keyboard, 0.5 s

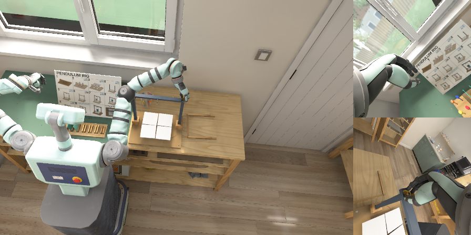R 120 1141 858, 1 100 0, 56 0 -83, 13, tips 13 28 104, 20 53 105, 5 54 106. L -629 1065 846, 1 98 17, -7 17 -98, 15, tips 12 -25 104, 20 -53 105, 5 -53 105. Base. Camera 1486, 6 84 54, 100 -7 0

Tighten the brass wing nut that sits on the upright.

R> r20 w1 q14 z4 thumb 0 -2 0
